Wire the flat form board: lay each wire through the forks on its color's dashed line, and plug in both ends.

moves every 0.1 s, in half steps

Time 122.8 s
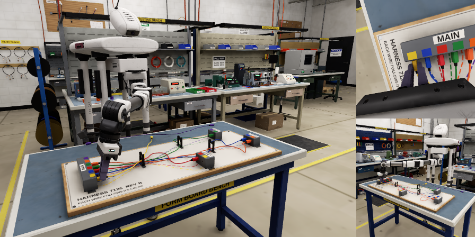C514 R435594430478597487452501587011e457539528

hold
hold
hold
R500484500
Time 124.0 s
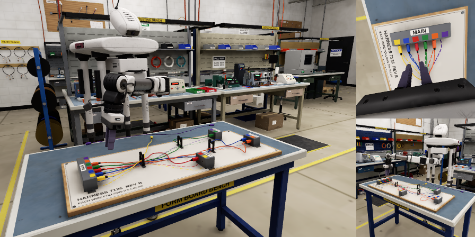C514 R438574448485598491445499584021e477527537

R519502615513486490500
R519504615513486490500e570492554
R517504613513488490500
R517504613511488489500
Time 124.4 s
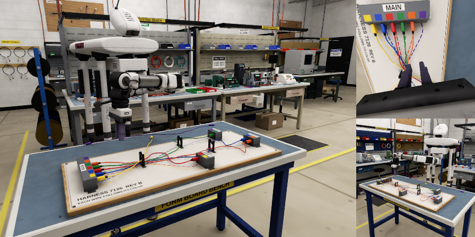C514 R442574475494600499436497577021e493525549

R519502615511486489500
R519504615513486490500
R517502615513488490500
R517502613514488488500
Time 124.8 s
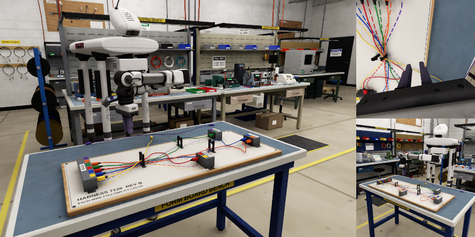C514 R446574499502600506429497571021e503521561

R517502613513486490500
R517502615513486490500
R517502615513486490500
R517502615513486490500
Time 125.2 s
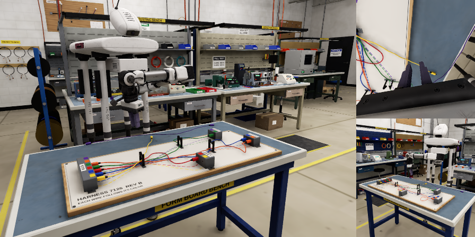C514 R450575522509598515422497563021e510517573

R517500613511486489500
R517500613511488489500
R517504613513488490500
R516510609513486490500e519492557
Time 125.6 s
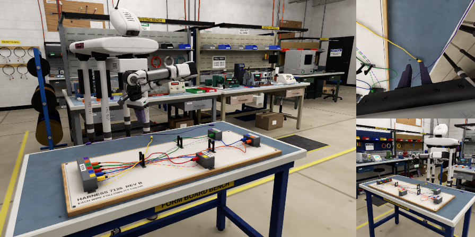C514 R453575546515596524417499555021e514513586

R514530595511488491500e516504546
R511548572509492493500e512516528
R505554539
R500546512
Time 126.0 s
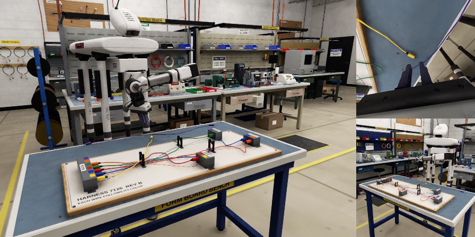C514 R455584559518594529414500551021e517515593

R500526500
hold
hold
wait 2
R504508501500488500500
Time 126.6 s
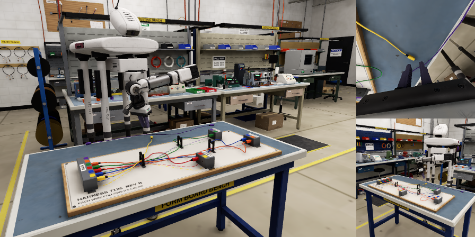C514 R455587559518594529414500551021e517517592

R508516503500476500500
R512520504500468500500
R512522504500464500500
R511522506500462500500
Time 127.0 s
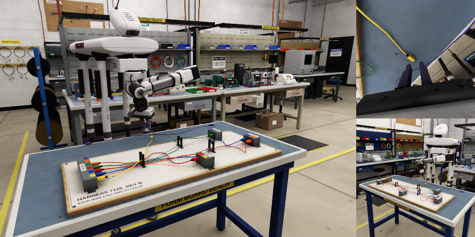C514 R457590559511594533405500532021e519518596

R511522506500460500500
R513522506500462500500
R514524504498462500500
R514524504498462500500
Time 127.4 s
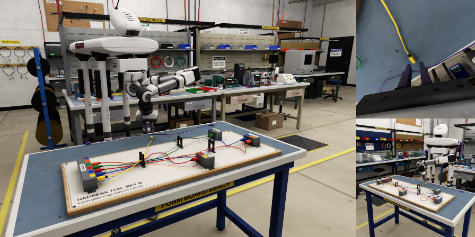C514 R459595561502594534400500504021e520520603

R512526504500464500500
R508534501500474500500
R504538501500484500500
R502526500
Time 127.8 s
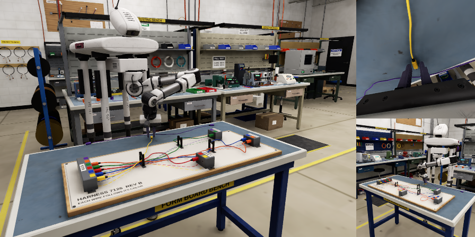C514 R461602561495594534401500484021e521524607

hold
hold
R500500500
R500500500500500500479
hold
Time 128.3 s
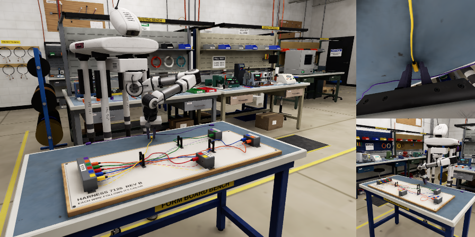C514 R461603561495594534401500484021e522524606

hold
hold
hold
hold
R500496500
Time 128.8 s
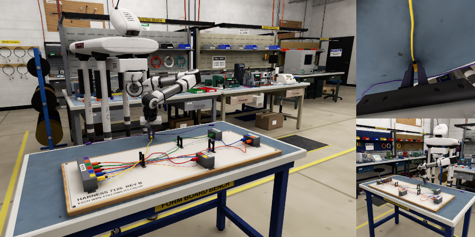C514 R461603561495594534401500484011e522524607

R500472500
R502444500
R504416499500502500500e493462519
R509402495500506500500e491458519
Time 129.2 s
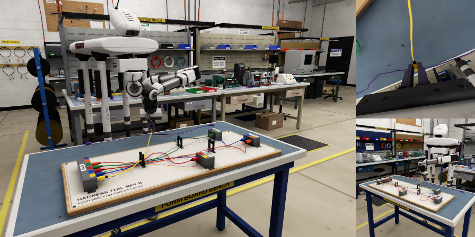C514 R462590561495594533401500485012e521519609

R526408483500518500500
R544422471502530500500
R553446465502536500500
R558466461500538500500
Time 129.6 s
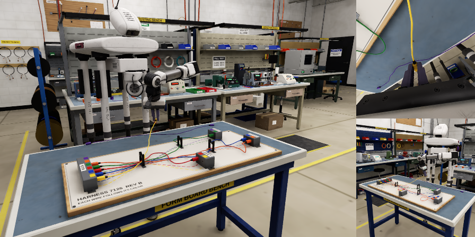C514 R471576555502594534400500506011e519513610

R558478461500540500500
R558482461500540498500e494486485
R555482463500540498500e489468491
R555482463500540498500e491476491
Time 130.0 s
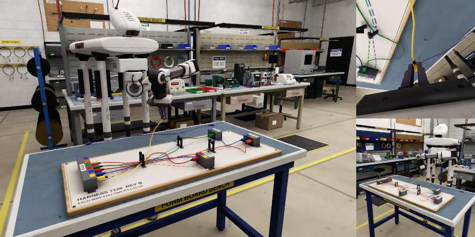C514 R482572548510594533405500531011e518510608

R556482461498538500500
R556484461500538500500
R555482463500540498500
R555482463500540498500
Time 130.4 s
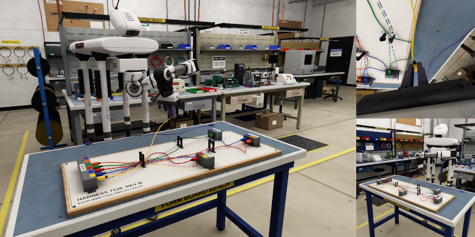C514 R495568539520594528419500559011e518510606

R556482461498540500500
R556482459500540500500
R563484454500538498500
R570488447500538498500
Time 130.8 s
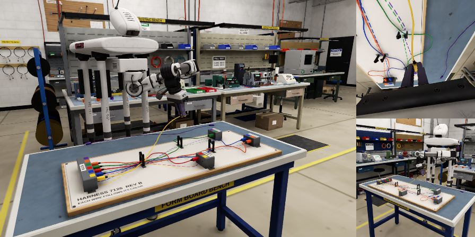C514 R508564530527594521439500579011e518510604

R579498438498532500500
R584510432498524500500
R584522428500514498500
R582530426
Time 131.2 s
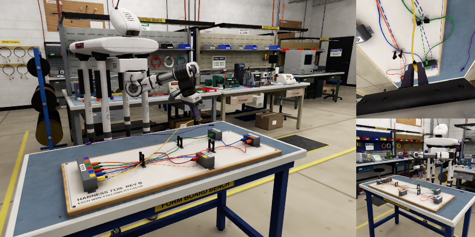C514 R525567516530594517451499587011e518513597

R579536424
R571536421
R542528411
R507520400
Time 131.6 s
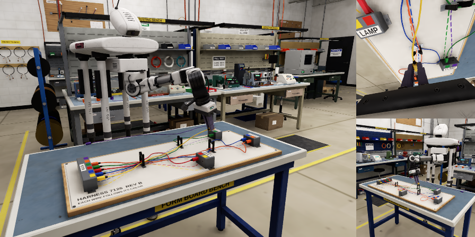C514 R537573499529594517451499587011e514519581

R471510397
R447504400498500500500
R434500403
R432500404
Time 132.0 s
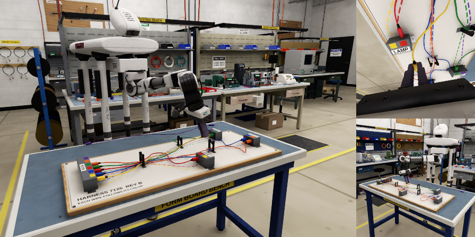C514 R526574478530594517451500587011e503522560

R432502406
R435508409
R442532422
R450560439
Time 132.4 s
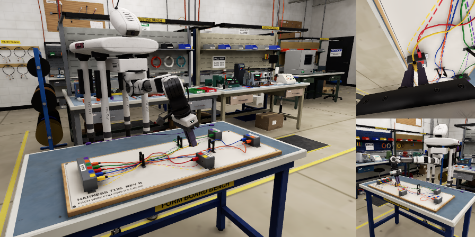C514 R514578461530594517451500587011e483526541

R470582464
R492584487
R515562506
R528534516
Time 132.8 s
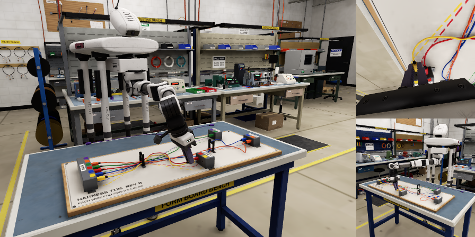C514 R513593458530594517451500587011e478535537

R521512513
hold
hold
hold
hold
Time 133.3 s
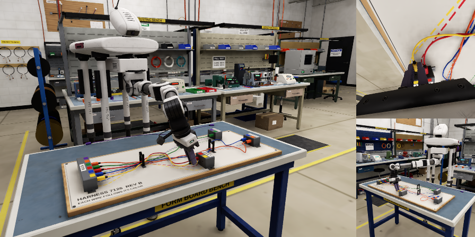C514 R515594460530594517451500587011e481535539

R513500496
R523500495
R522502499
R518500504
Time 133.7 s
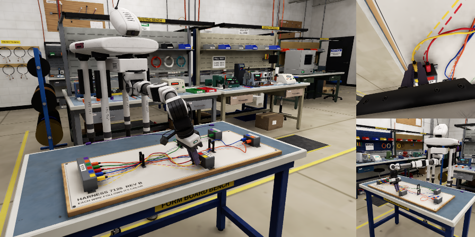C514 R518594459530594517451500587011e478536537

R515498506
R515498508
R519500509
R521500511
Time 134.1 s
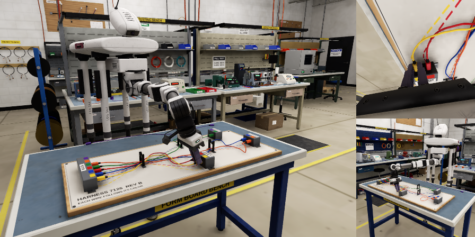C514 R519594460529594516452500588011e479536538

R519500509
hold
hold
R506500501
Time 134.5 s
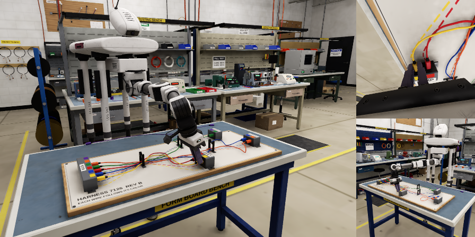C514 R520594460529594516452500588011e480536538

R500500498
R498498498
hold
hold
R500498500500500498510
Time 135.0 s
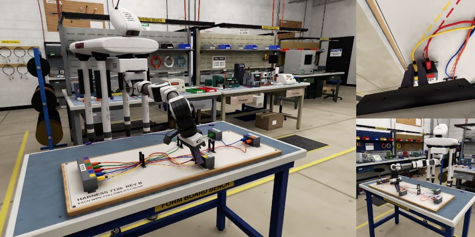C514 R520594460529594517451500587011e479536538

hold
hold
hold
hold
